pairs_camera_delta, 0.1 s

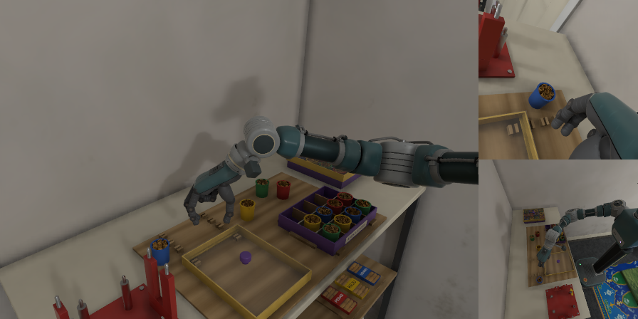R -63 133 779, -2 91 42, -100 -2 0, 53, tips 14 13 124, 24 81 125, 6 81 125, -10 40 66, -21 39 60. Base. Camera 1412, 2 -90 -43

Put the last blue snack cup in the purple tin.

position x=-57 y=+6 z=-14 rotation rx=+0.2 ry=-0.1 rz=+0.4 grip=-1 thumb thumb_x=+0 thumb_y=+0 thumb_z=+0 index index_x=+0 index_y=+1 index_z=+0 middle middle_x=+0 middle_y=-1 middle_z=+0 little little_x=+1 little_y=+0 little_z=+0 | base forward=+0 left=+0 turn_left=+0.0
